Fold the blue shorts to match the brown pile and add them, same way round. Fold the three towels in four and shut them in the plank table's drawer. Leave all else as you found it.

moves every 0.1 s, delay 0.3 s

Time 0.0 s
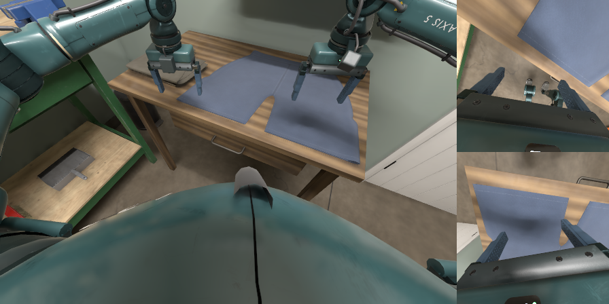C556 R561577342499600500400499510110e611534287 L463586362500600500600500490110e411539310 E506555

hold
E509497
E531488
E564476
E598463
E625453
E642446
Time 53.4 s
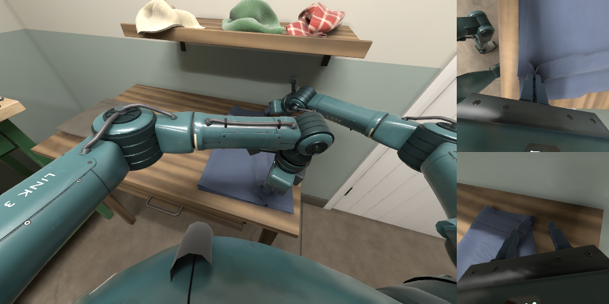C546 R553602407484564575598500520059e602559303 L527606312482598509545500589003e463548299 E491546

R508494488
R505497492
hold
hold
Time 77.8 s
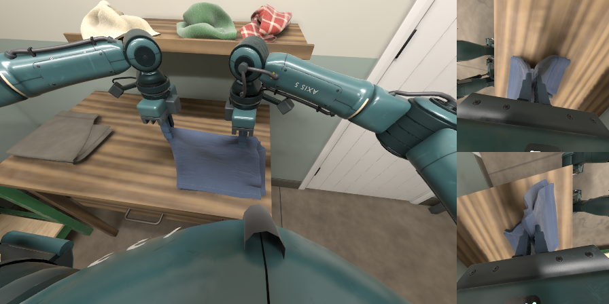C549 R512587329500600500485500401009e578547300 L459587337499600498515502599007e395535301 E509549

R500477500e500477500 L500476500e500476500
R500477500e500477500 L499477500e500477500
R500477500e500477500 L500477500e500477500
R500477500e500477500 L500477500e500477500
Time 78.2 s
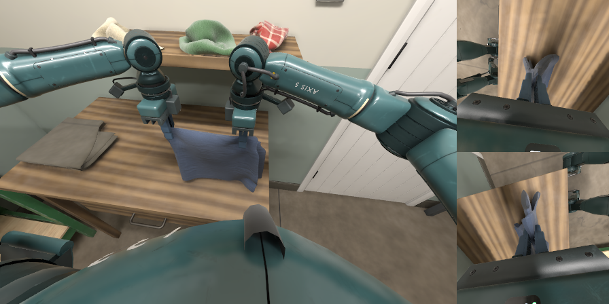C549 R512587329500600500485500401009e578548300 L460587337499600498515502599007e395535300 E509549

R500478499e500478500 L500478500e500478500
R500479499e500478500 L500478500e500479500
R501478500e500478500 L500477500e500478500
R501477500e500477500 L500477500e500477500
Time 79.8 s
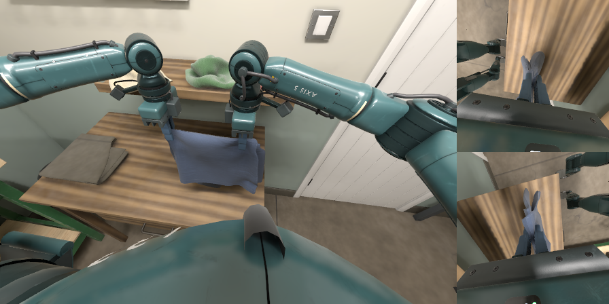C549 R512589329500600500485500401009e578550299 L459589337499600498515502599007e395537300 E509549

hold
hold
hold
hold
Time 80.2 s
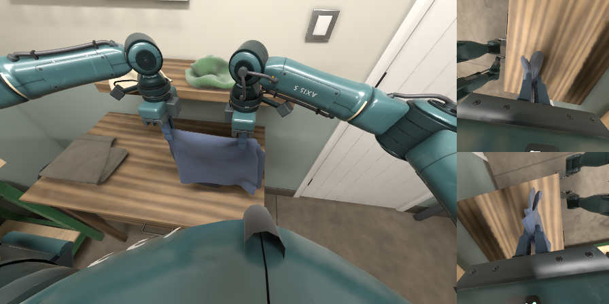C549 R512589329500600500485500401009e578550299 L459589337499600498515502599007e395537300 E509549

hold
hold
hold
hold
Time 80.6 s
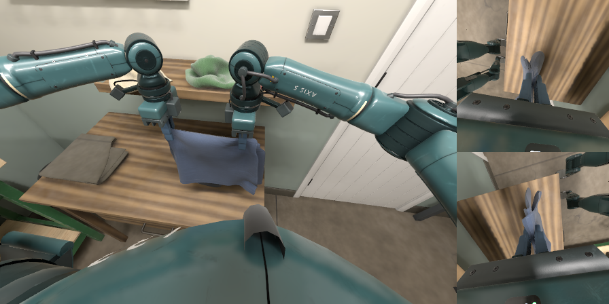C549 R512589329500600500485500401009e578550299 L459589337499600498515502599007e395537300 E509549

hold
hold
hold
hold
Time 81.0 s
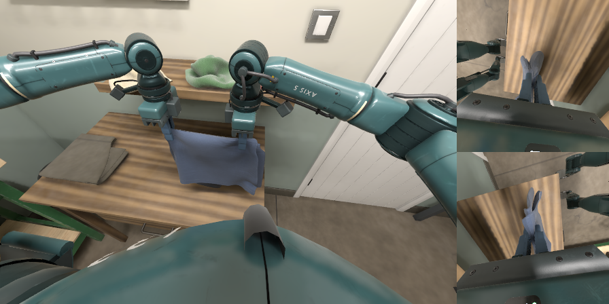C549 R512589329500600500485500401009e578550299 L459589337499600498515502599007e395537300 E509549

hold
hold
hold
hold
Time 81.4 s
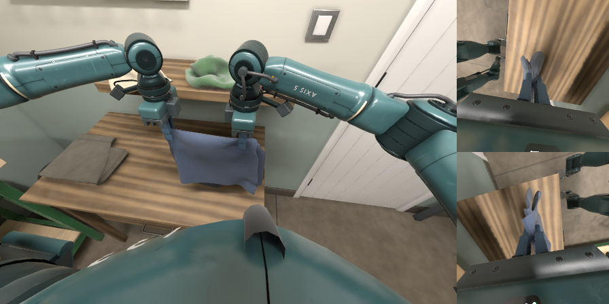C549 R512589329500600500485500401009e578550299 L459589337499600498515502599007e395537300 E509549

hold
hold
hold
hold
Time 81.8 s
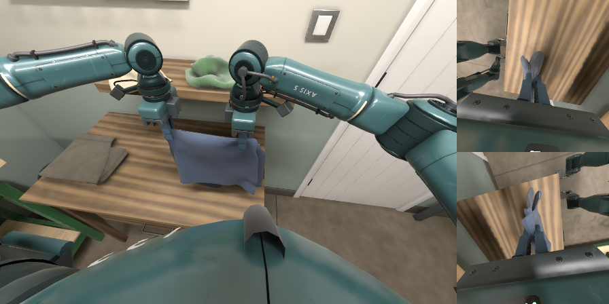C549 R512589329500600500485500401009e578550299 L459589337499600498515502599007e395537300 E509549

hold
hold
hold
hold
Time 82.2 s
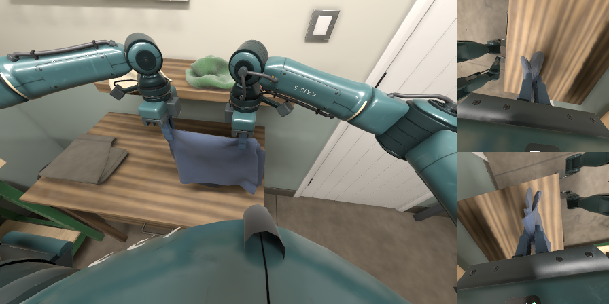C549 R512589329500600500485500401009e578550299 L459589337499600498515502599007e395537300 E509549

hold
hold
hold
hold
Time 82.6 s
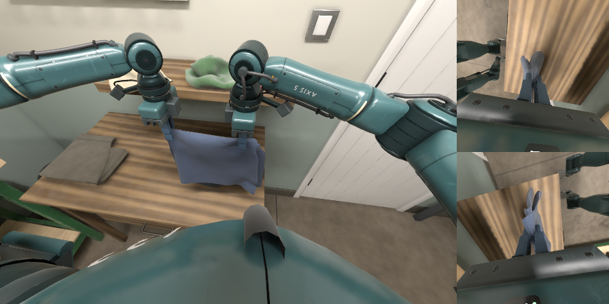C549 R512589329500600500485500401009e578550299 L459589337499600498515502599007e395537300 E509549

hold
hold
hold
hold
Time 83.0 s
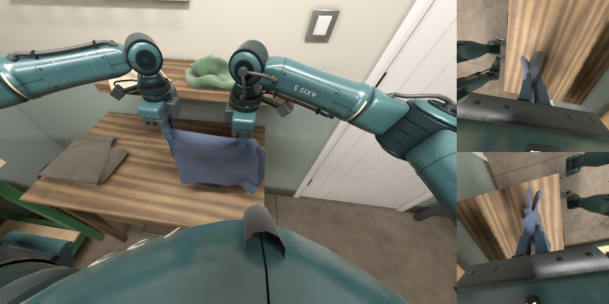C549 R512589329500600500485500401009e578550299 L459589337499600498515502599007e395537300 E509549

hold
hold
hold
hold
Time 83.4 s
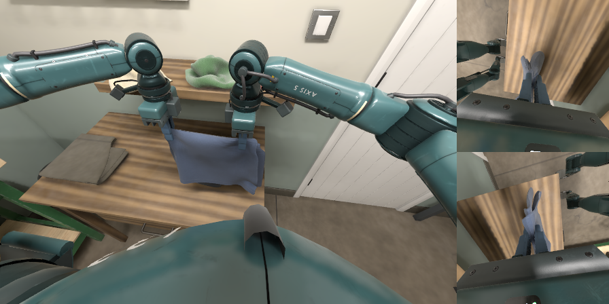C549 R512589329500600500485500401009e578550299 L459589337499600498515502599007e395537300 E509549

hold
hold
hold
hold
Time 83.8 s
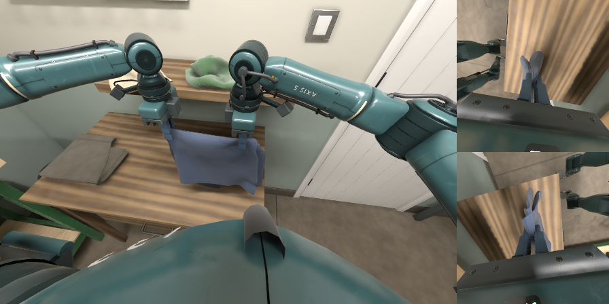C549 R512589329500600500485500401009e578550299 L459589337499600498515502599007e395537300 E509549

hold
hold
hold
hold
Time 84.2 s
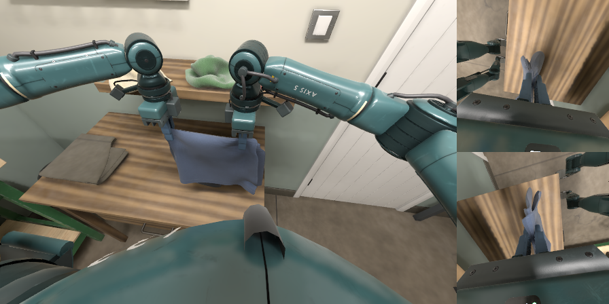C549 R512589329500600500485500401009e578550299 L459589337499600498515502599007e395537300 E509549

hold
hold
hold
hold
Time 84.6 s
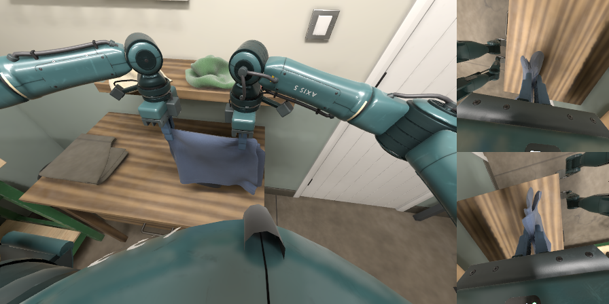C549 R512589329500600500485500401009e578550299 L459589337499600498515502599007e395537300 E509549

hold
hold
B500502500
B500506500
B500509500
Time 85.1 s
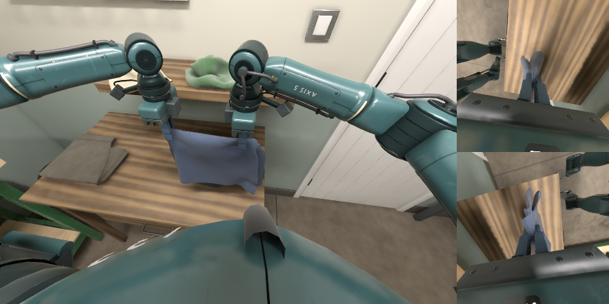C549 R512589329500600500485500401009e578550299 L459589337499600498515502599007e395537300 E509549

L499500500 B500512500
B500514500
B501517500
B501519500
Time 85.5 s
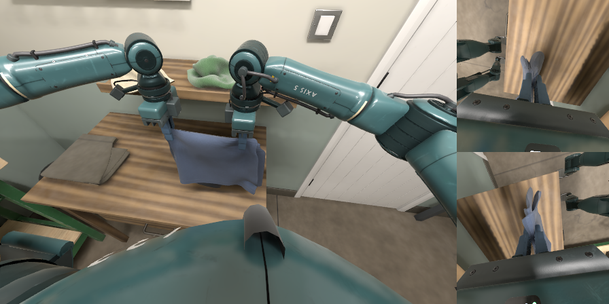C549 R512589329500600500485500401009e578550299 L459589337499600498515502599007e395537300 E509549

B501522500
B500525500
B500527501
B500529501
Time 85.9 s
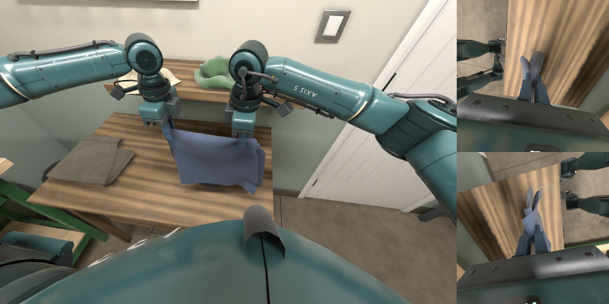C549 R512589329500600500485500401009e578549299 L459589337499600498515502599007e395537300 E509549

B501531500
B501532500
B501534500
B501536501
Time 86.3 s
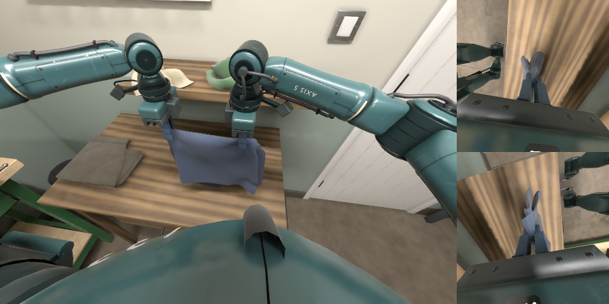C549 R512589329500600500485500401009e578550300 L459589337499600498515502599007e395537301 E509549

B501538501
B500539501
B500539500
B501540500
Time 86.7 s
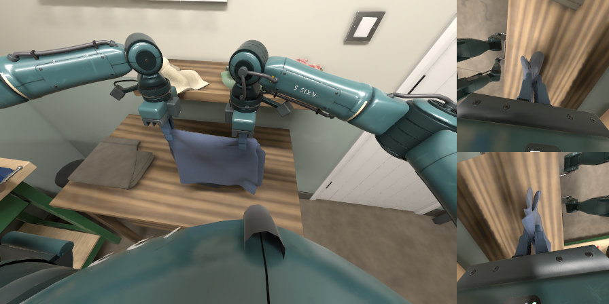C549 R512589329500600500485500401009e578550299 L459589337499600498515502599007e395537301 E509549

B501541500
B501541500
B501541501
B501541501
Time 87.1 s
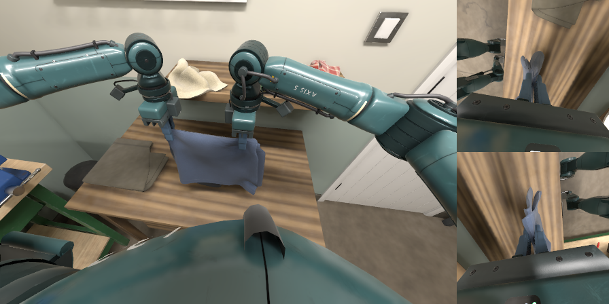C549 R512589329500600500485500401009e578549299 L459589337499600498515502599007e395537300 E509549

B501540500
B501539500
B501539501
B501538501
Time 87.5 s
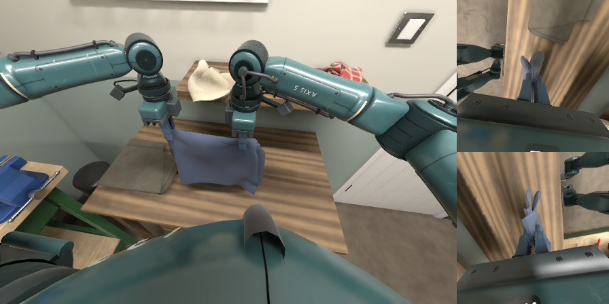C549 R512589329500600500485500401009e579550299 L459589337499600498515502599007e395537300 E509549

B501537500
B500536500
B500535500
B501533500
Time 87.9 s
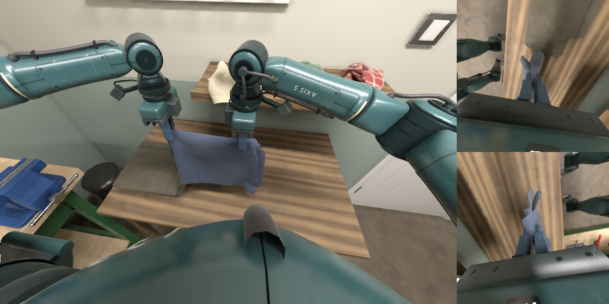C549 R512589329500600500485500401009e579550299 L460589337499600498515502599007e395537300 E509549

B501531501
B501528501
B500526500
B500524500
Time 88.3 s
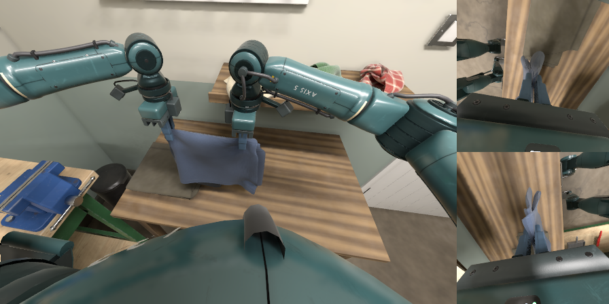C549 R512589329500600500485500401009e579549299 L460589337499600498515502599007e395537300 E509549

B500522500
B501519500
B501516500
B500514500
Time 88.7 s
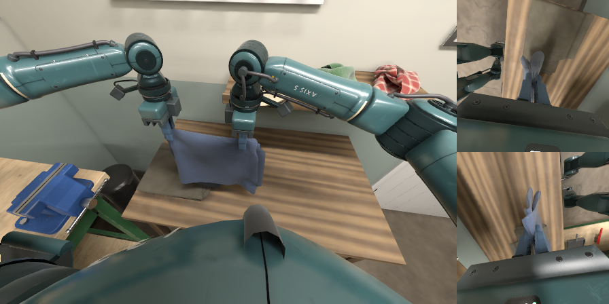C549 R512589329500600500485500401009e578550300 L459589337499600498515502599007e395537301 E509549

B500511500
B500508500
B500505501
hold
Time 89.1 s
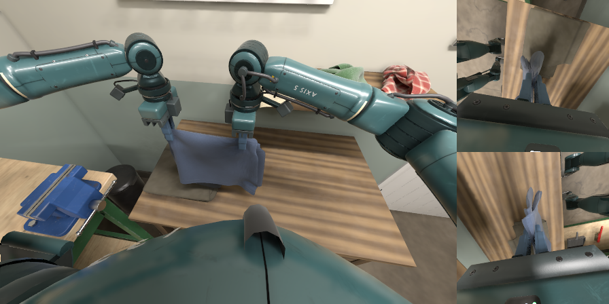C549 R512589329500600500485500401009e579550299 L459589337499600498515502599007e395537301 E509549

hold
hold
hold
hold
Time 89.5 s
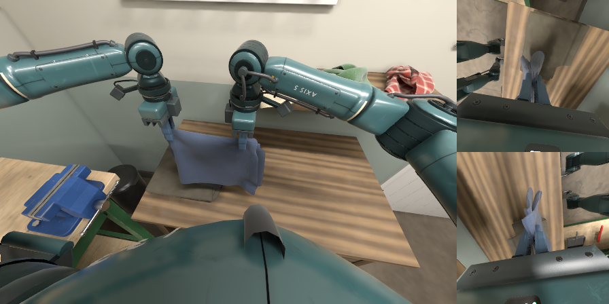C549 R512589329500600500485500401009e579550299 L459589337499600498515502599007e395537301 E509549

hold
hold
hold
hold
hold
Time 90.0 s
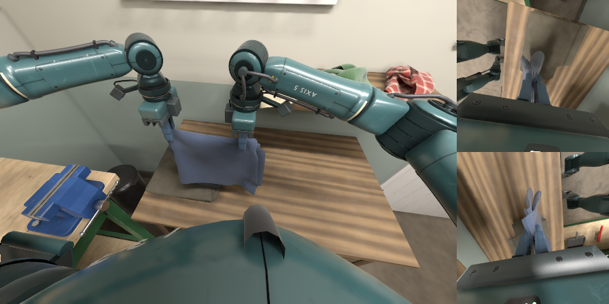C549 R512589329500600500485500401009e578550299 L459589337499600498515502599007e395537301 E509549

R501500500 L501500500 B500500501
R504500499500501500500 L504500501500501500500 B500500504
R507500499500502500500 L507499502500502500500 B500500508
R509499498500503500500 L510499502500503500500 B501500511
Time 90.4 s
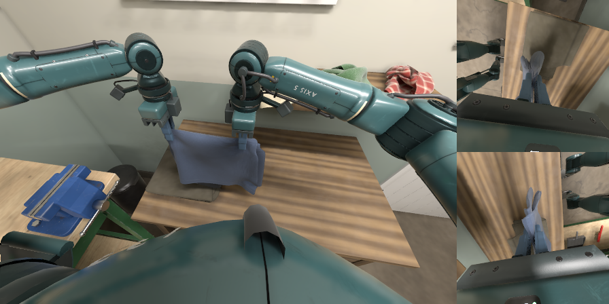C549 R512589329500600500485500401009e578550299 L459589337499600498515502599007e395537301 E509549

R511499498500503500500 L512499503500503500500 B501500514
R513499497500503500500 L514500504500503500500 B501500517
R514500497500504500500 L515500504500503500500 B501500519
R515500496500504499500 L516500503500504500500 B501501519
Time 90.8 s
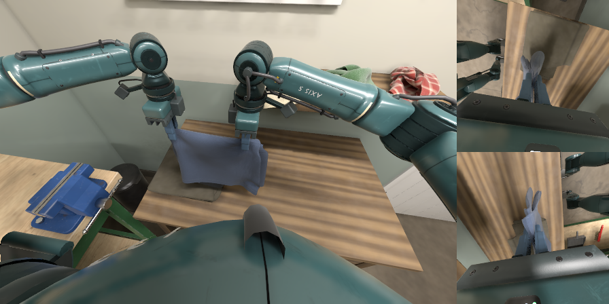C549 R515589328500600500482500402009e582550299 L463589338499600498518502598007e398537303 E509549

R514500496500504500500e509516494 L516499503500504500500 B501501519
R513499496499504500500e503531493 L515499503500504500500 B501500518
R512500497499503500500e498531494 L513499502501503500500 B500500517
R511500497500502499500e500522494 L512500502501503500500 B500500514
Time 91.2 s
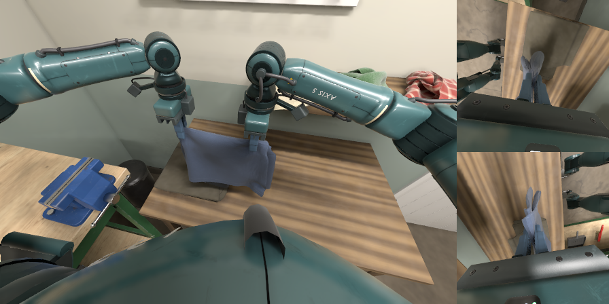C549 R521589327500600500477500403009e586553297 L469589339499600498523502597007e403537307 E509549

R508499497501502499500e501515495 L509499501500502499500 B500500511
R505499498500502500500e500509497 L506500501 B501500507
R503500500e499505499 L503500500500501500500
hold
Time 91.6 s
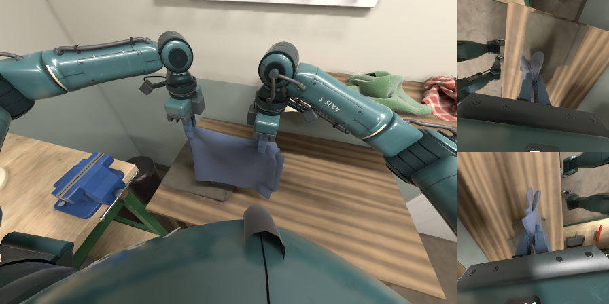C549 R526589326500600500473500404009e587563294 L475589340499600499527501596007e408537309 E509549

hold
hold
hold
hold
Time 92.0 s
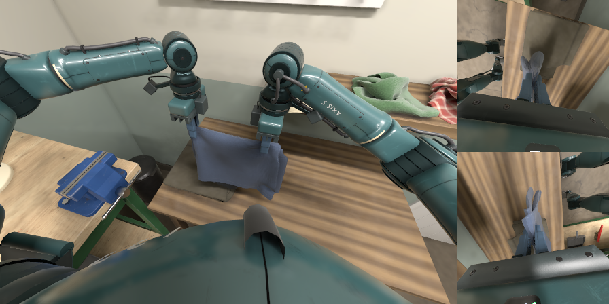C549 R527589326500600499472499404009e587564293 L476589340499600499528502596007e409537310 E509549

hold
hold
hold
E503500
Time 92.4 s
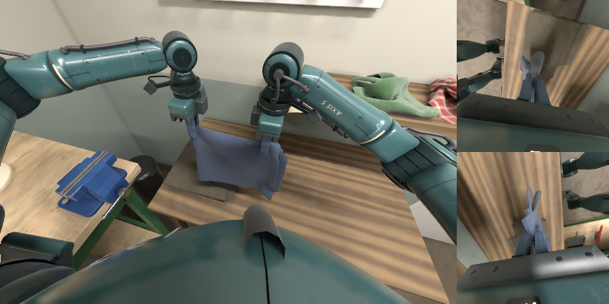C549 R527589326500600499472499404009e587564293 L476589340499600499528502596007e409537310 E509549

E518500
E538500
E549500
E541500
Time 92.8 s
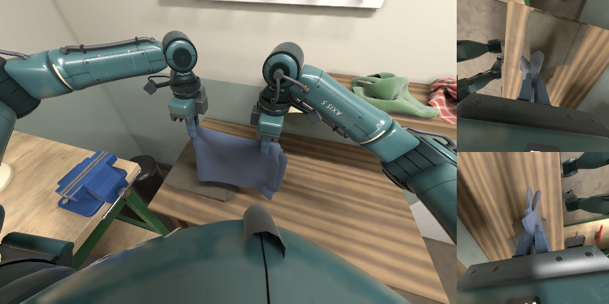C549 R527589325500600499471499404009e587564293 L477589340499600499529502596007e409537310 E509549

hold
hold
hold
hold
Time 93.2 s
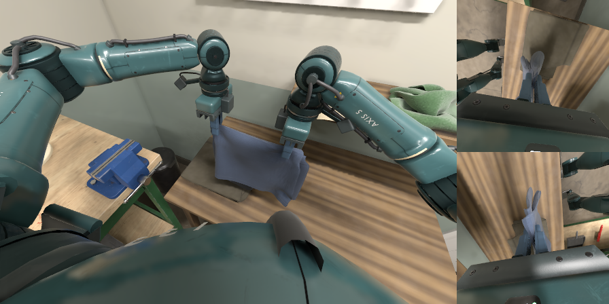C549 R544589319500600499455499411009e597564277 L496589343499600499545502589007e425537325 E519549

hold
hold
R492500505501500499500 L492500505501500499500
R484500511503500497500e483501510 L484500511502500499500
R479499516504500496500e477501513 L478500516503500498500
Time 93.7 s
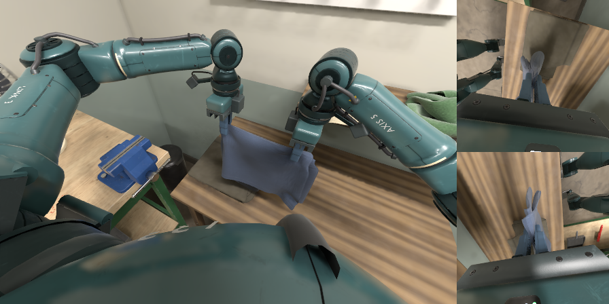C549 R546589319500600499453499412009e598564275 L499589343499600499547502588007e427537327 E520549

R478499517505500496500e475500513 L477500519504500498500
R478500520506500496500 L477500521505500498500
R477500522506500496500 L476500522505500498500
R478501523506500495500e478486513 L477500524505500497500
